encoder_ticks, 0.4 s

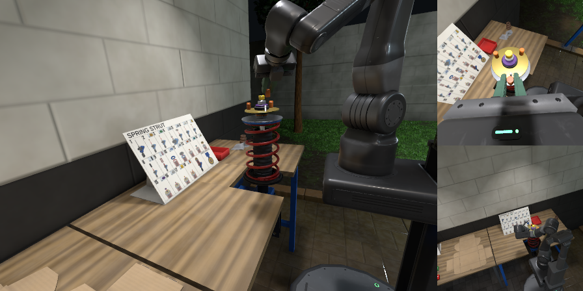R joints -49 3 118 -43 80 -55, 358 44 382, 36 -61 -70, -86 -51 0, 15. Torso joints 518. Base. Camera 165 751 418, 47 -83 -30, -88 -47 -8
1488,2083,3391,1558,2961,1421,15,518,0,0,2048

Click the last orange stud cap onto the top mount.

1563,2096,3418,1521,2889,1404,0,518,0,0,2048
